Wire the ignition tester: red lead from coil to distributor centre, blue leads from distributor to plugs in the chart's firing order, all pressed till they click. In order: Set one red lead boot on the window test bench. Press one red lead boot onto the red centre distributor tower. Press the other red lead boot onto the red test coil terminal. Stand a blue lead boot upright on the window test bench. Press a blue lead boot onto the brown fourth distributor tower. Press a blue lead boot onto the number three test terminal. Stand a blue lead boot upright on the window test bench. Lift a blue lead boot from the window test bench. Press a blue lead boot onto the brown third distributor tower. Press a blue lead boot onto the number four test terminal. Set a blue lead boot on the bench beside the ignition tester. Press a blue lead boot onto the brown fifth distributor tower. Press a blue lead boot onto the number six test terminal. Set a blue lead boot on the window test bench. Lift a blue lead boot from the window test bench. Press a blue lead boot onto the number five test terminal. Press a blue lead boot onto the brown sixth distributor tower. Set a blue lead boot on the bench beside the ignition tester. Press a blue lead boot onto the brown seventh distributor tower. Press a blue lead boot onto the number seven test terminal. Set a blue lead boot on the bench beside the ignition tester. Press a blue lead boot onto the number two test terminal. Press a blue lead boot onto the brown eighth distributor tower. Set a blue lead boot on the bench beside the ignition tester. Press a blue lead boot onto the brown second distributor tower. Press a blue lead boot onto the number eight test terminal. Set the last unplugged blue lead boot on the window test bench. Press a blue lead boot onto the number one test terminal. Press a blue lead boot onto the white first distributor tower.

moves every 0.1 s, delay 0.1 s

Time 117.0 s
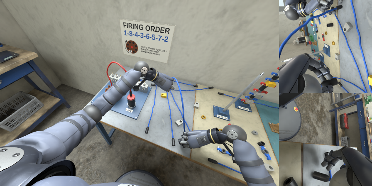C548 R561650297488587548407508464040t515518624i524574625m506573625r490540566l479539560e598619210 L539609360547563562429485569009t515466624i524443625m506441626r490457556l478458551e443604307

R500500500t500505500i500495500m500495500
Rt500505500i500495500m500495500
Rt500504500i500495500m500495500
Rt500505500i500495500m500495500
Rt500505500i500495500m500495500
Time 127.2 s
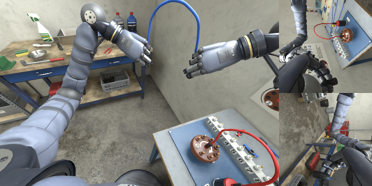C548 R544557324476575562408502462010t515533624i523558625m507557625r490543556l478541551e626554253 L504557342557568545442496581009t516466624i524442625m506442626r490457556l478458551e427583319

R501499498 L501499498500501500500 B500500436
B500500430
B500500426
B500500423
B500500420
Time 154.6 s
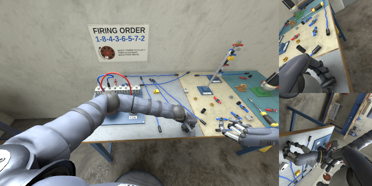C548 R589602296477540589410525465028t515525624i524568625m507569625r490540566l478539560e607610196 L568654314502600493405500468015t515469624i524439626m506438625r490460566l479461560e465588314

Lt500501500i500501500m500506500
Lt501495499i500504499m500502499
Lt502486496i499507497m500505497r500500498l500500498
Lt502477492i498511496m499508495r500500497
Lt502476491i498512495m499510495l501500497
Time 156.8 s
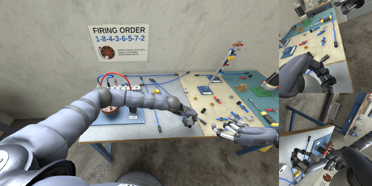C548 R585603297477540589410525465065t515507624i524587625m507587625r490540566l478539560e606611197 L567637315519596479407510464011t514467624i523442626m506441625r490458556l478459551e455585318

R492504502 L497464505488497487500
R492503502 L496463505488496486500e477498502
R493502501 L495463506488496486500e478499501
R493502501 L495461506488495486500e480501500
R493502501 L495461506488495486500e481502499
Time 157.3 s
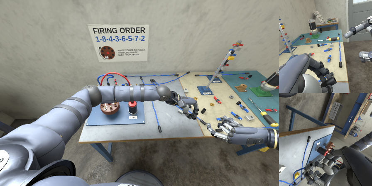C548 R581605298477540589410525465065t515507624i524587625m507587625r490540566l478539560e604612197 L566617317544581462415524453011t514467624i523442626m506441625r490458556l478459551e444585319

R494502502 L495458507488495486500e483501499
R494502502 L495456507489494486500e484501499
R494502501 L495454507490494486500
R494502501 L495452507491494487500
R494502501 L495450507492493488500
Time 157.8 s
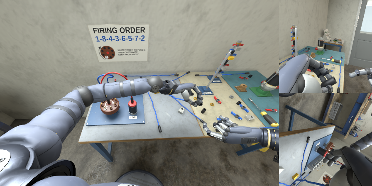C548 R578606299477540589410525465065t515507624i524587625m507587625r490540566l478539560e604613198 L564592321567559454428534439011t514467624i523442626m506441625r490458556l478459551e436585319

R495502501 L495448507493493489500
R495502501 L495449507494494490500
R495501501 L496450507495495490500
R495501501 L496451507496495491500
R495501501 L496451507497495492500
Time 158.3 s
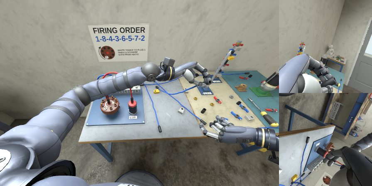C548 R575607300477540589410525465065t515507624i524587625m507587625r490540566l478539560e603614198 L562564325581540457442539428011t514467624i523442626m506441625r490458556l478459551e435584319

R495502501 L496453507497495493500e506492504
R496502501 L496455506498495494500e506491504
R496501501 L496457506499496494500e507490504
R496501501 L496459507499497495500
R495502501 L495462507499497495500
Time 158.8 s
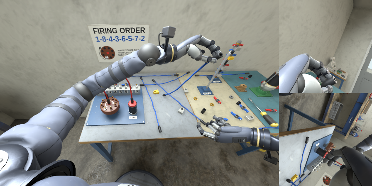C548 R573608301477540589410525465065t515507624i524587625m507587625r490540566l478539560e602614198 L560540329588529462453542422011t514467624i523442626m506441625r490458556l478459551e438579322

R494502501 L494464507500498496500
R493502501 L493468508500499496500
R493501502 L492470509500500496500
R493502502 L491476509500502497500
R492503502 L490480509500503497500
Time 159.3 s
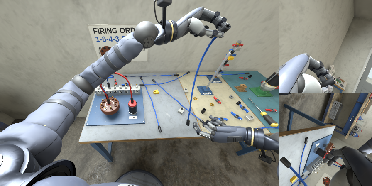C548 R569609301477540589410525465065t515507624i524587625m507587625r490540566l478539560e601615199 L556523333590523463456544422011t514467624i523441626m506441625r490458556l478459551e438572324

R491503502 L489485510499504497500
R490503502 L488489511499505497500
R489504503 L486493512500507498500
R488505503 L485497512500508498500
R487508503 L483504511500509498500
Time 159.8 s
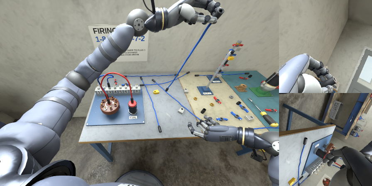C548 R564612303477540589410525465065t515507624i524587625m507587625r490540566l478539560e599617200 L549517339586519453450546426011t514467624i523441626m506441625r490458556l478459551e436570324

R487511503 L483511508500510498500
R488514504 L483515505500510499500
R489515505 L483515502500509499500
R489516506 L483514499500508499500
R489517507 L484515496499507499500
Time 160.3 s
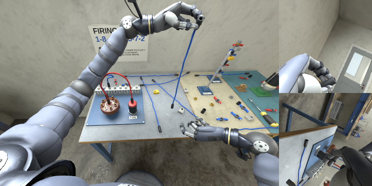C548 R557619305477540589410525465065t515507624i524587625m507587625r490540566l478539560e595620201 L540524341578516439440547436010t514467624i523441626m506441625r490458556l478459551e437580321

R490518508 L485515493500506499500
R490519509e489508506 L485515490500505499500
R492520511e489508507 L486515487500503500500e485512493
R493519512e491507508 L488514484500502500500
R494517512e493505509 L489510482
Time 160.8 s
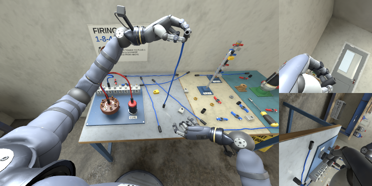C548 R552630312477540589410525465065t515507624i524587625m507587625r490540566l478539560e590623204 L531533334573515433435547440010t514467624i523441626m506441625r490458556l478459551e431587317

R494514513e493505510 L490507481
R494513513e493504511 L491506480
R494513513e493504512 L491506481
R495512513 L491505483
R495511512 L492505484
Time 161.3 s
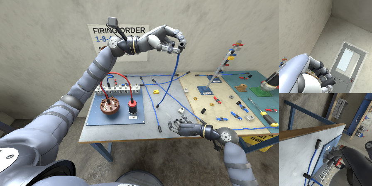C548 R550637318477540589410525465065t515507624i524587625m507587625r490540566l478539560e586626210 L527536325573515433435547440010t514467624i523441626m506441625r490458556l478459551e423592313

R495509510 L493505486
R496508508 L494504488
R497507507 L495502490
R498505506 L496502492
R498504504 L497502494
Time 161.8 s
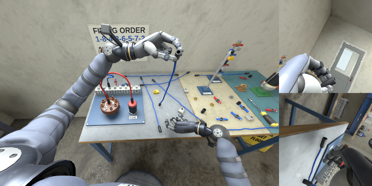C548 R548641323477540589410525465065t515507624i524587625m507587625r490540566l478539560e584627214 L524538319573515433435547440010t514467624i523441626m506441625r490458556l478459551e418594310

R499503503 L498501496
L499500498
hold
hold
R497503506t500503500i500498500m500498500
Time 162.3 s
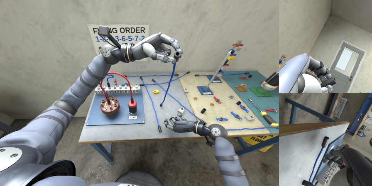C548 R547642324477540589410525465065t515507624i524587625m507587625r490540566l478539560e584627214 L523538318573515433435547440010t514467624i523441626m506441625r490458556l478459551e417594309

R494506514t500511500i500490500m500490500
R491510524500500501500t500513500i500488500m500488500
R489513530500499502500t500512500i500488500m500488500
R488514532500499502500t500504500i500498500m500498500 L500500500
R488513531500500502500t501516497i499492499m499492498r500500498l501500498
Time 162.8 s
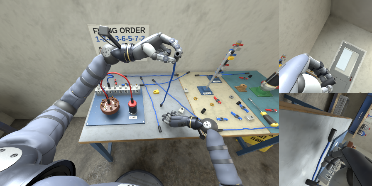C548 R543647336475539589409523464039t515520625i524574625m507574625r490540566l478539560e579628227 L523538318573515433435547440010t514467624i523441626m506441625r490458556l478459551e417594309

R489511530500500502500t500500499i500499500m500499500r500500499l501500500e484500529
R489509528t501513497i499491498m500491498r500500498l500500499e486498528
R489505526500500501500t500495501i501501500m500500501r500500501l500500501e496495526
R491502523e504492523
R494500517e505492517
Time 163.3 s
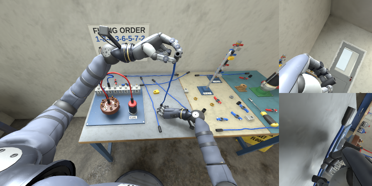C548 R537651351474538589409521464029t515526624i524570625m506570625r490540566l479539559e576626241 L523538318573515433435547440010t514467624i523441626m506441625r490458556l478459551e417594309

R496499511e504494512
R498499505m500501500
hold
hold
Rt500503500i500497500m500496500
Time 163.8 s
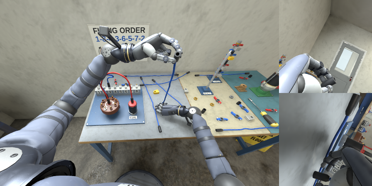C548 R536651354474538589409521464034t515523624i524571625m506571625r490540566l479539560e576624244 L523538318573515433435547440010t514467624i523441626m506441625r490458556l478459551e417594309

Rt500504500i500496500m500495500
Rt500504500
Rt500503500i500496500m500495500
Rt500503500i500496500m500495500
Rt500503500i500496500m500495500
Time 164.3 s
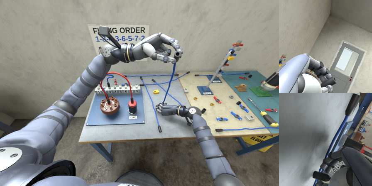C548 R536651354474538589409521465021t515528624i524565625m506563625r490540566l479539560e576625244 L523538318573515433435547440010t514467624i523441626m506441625r490458556l478459551e417594309

Rt500503500i500496500m500495500
Rt500504500i500496500m500495500
Ri500496500m500495500
Rt500504500i500496500m500495500
Rt500499500i500496500m501500500
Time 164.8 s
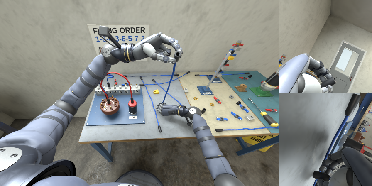C548 R536651354474538589409521465013t515530625i524559625m506558626r490540566l479539560e576625244 L523538318573515433435547440010t514467624i523441626m506441625r490458556l478459551e417594309

Ri500496500m500501499
Ri500495500
Rt500506499i499499500m500496499
Rt501513497i499497498m500493498r500500498l500500498
Rr500500497
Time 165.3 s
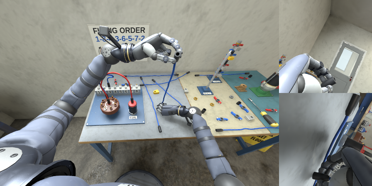C548 R536651354474538589409521465012t515530624i524557625m507557625r490540566l479539559e576625244 L523538318573515433435547440010t514467624i523441626m506441625r490458556l478459551e417594309

Rt501513496i499496498l501500497
Rt501513496m499493497r500500497
Rr500500497l501501498
Ri499495498l500500498
Rt500513496r500500497l500500498
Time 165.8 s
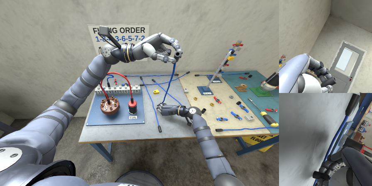C548 R536651354474538589409521465010t516532624i524557625m506557625r490540561l479540555e576625244 L523538318573515433435547440010t514467624i523441626m506441625r490458556l478459551e417594309

Rl500500498
Rt501514496r500501497l500501498
Rm500492497l500501498
Ri499494498r500501498l500501498
Rt501515495l500501498 Lt504477492i498514495m500509497r500499500
Rm499492496r500501499
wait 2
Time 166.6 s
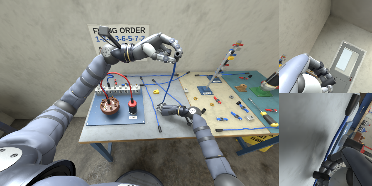C548 R536651354474538589409521465010t516532624i524557625m506557625r490542557l478542551e576625244 L523538318573515433435547440011t515467624i524441626m506440626r490457556l478459551e417594309

Rt500516495r499501499
Ri498493498m500491496
Rt500517495
hold
hold
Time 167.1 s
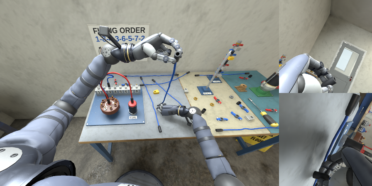C548 R536651354474538589409521465010t515532624i523557625m507557625r490542556l478542551e576625244 L523538318573515433435547440011t515467624i524441626m506441626r490457556l478459551e417594309

hold
hold
R500496500 L500503500502501501500
R501491501 L501506500504502502500
R502487502499501500500t501518494i499492497m499490496 L502509500506504503500
R504486503 L503510500508505504500
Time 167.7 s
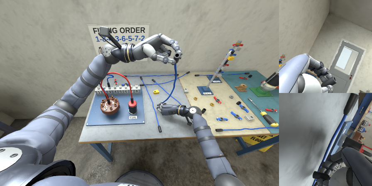C548 R536649355474539589409521465010t515532624i523557625m507557625r490542556l478542551e577624245 L523540318571519432433548444011t515467624i524442626m506440626r490457556l478459551e419594310

R505485503499501500500 L503511500510506504500
R507484504499501500500 L502511499512507504500
R508487506499501499500 L501509499513507503500
R509491507499502499500 L501506499513507502500
R509496507498502500500 L500504498513508500500m499510495
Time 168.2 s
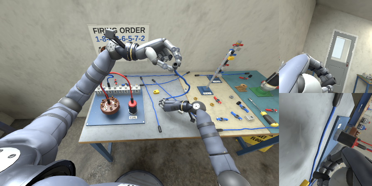C548 R540642357477541588408521466010t516532624i524557625m506556626r490542556l478542551e580622248 L524546317561537430424554463011t515467624i524442626m506440626r490457556l478459551e424592313

R511498507498502500500 L499503498512508499500
R511500507499502499500 L499503498512507499500
R511501507499502499500 L498504497513507499500
R511500507498502500500 L497506495513508499500
R511500507498502500500 L496508494513507499500
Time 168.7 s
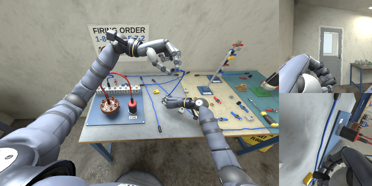C548 R545641361480543588407521469010t516532624i524557625m506556626r490542556l478542551e582620251 L523549316552553433422561488011t515467624i524442626m506441626r490457556l478459551e429590315

R511501506499502499500 L496510494514507499500
R510500506499502499500 L495513493514507500500
R510498505 L494516491514506500500
R509498504498501500500 L493518490515506500500e493499499
R509497503 L492520490516506501500
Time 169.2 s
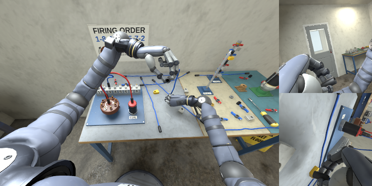C548 R551641364483546587406520471010t516532624i524557625m506557626r490542556l478542551e583617254 L520557313545568443423562513011t515467624i524442626m506441626r490457556l478459551e428590315

R509497504499501500500 L491521489516505502500
R509497503499501500500 L492523488516504501500
R508496503 L492525488517504501500
R509496503499501499500 L493527488517504501500
R510496504498501499500 L493528489517504501500
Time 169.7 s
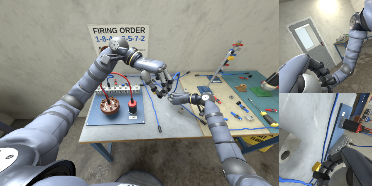C548 R556640366484548586406520472010t516532624i524557625m506557626r490542556l478542551e585615256 L515570308539584463424552538011t515467624i524442626m506441626r490457556l478459551e423592313

R511496504 L495530490517503501500
R513495505498501500500 L498532491518503500500
R516495506497501500500 L502535493517502500500
R519494507497501500500 L507538496517501500500
R522492507497500499500 L513541500517500500500
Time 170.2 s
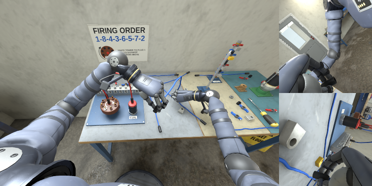C548 R563638369486552584406519473010t516532624i524557625m506557626r490542556l478542551e588611260 L515588304538592490426537556011t515467624i524442626m506441626r490457556l478459551e418597308

R524489506497499499500 L517544503517499500500
R525486504496498499500 L520546506517498499500
R526482502496496500500 L522546508517499497500
R526478500496495500500 L523546511517500497500
R525476499496495499500 L523545513517500497500
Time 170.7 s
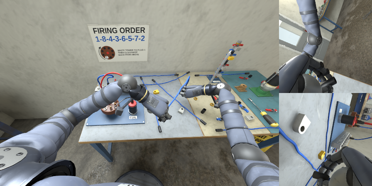C548 R577630371483557580407518468010t516532624i524557625m506557626r490542556l478542551e594601267 L525612308540590519426519564011t515467624i524442626m506441625r490457556l478459551e420606301

R524475498496496499500 L524544515517500496500
R523474499497498499500 L523544516516501496500
R520474500498500500500 L521544515514502497500
R517475500498502500500 L518544513512502497500
R513478501498503500500 L515540511509502498500
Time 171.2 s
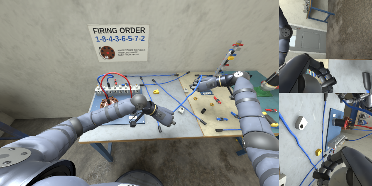C548 R589617370480562576409516463010t516532624i524557625m506556626r490542556l478542551e599591271 L537636317545578542428504569011t515467624i524442626m506441625r490457556l478459551e426614295

R510482501498503500500 L511534509506501499500
R507487501499503500500 L506526505504500499500
R504491500 L502520502502500499500
R502494500500501500500 L501511500
hold
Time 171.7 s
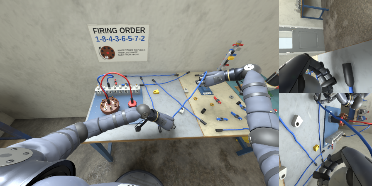C548 R593609371484563576407516467010t516532624i524557625m506556626r490542556l478542551e601588272 L542651320548573548429500570011t515467624i524442626m506441625r490457556l478459551e428616292

R500499500
hold
Lt502482494i498510496m500507497
Lt501494498i499503499m500502499
Lt500501500i500499500m500499500
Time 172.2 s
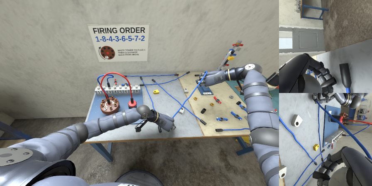C548 R593609371484563576407516467010t516532624i524557625m506556626r490542556l478542551e601588272 L542651320548573548429500570011t514468625i524442626m506440626r490457556l478459551e428616292

Lt500502500i500498500m500498500
Lt501503500i500497500m500497500
Lt501504500i500496500m500496500
Lt501510500i500487500m500489500r500501502l500501501
Lt500517500i500481500m500482500r500502506l501502506
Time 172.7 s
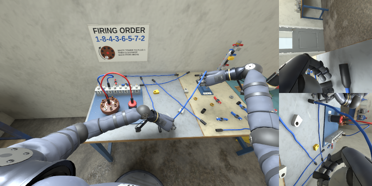C548 R593609371484563576407516467010t516531624i524556625m506556626r490542556l478542551e601588272 L541651320548573548429500570024t515474625i524435626m506434626r490457557l478459551e428616292

Lt500516500i500482500m500483500r500501504
Ll500501503
Lm501496500r500500502l500500502
Lt500501500
hold
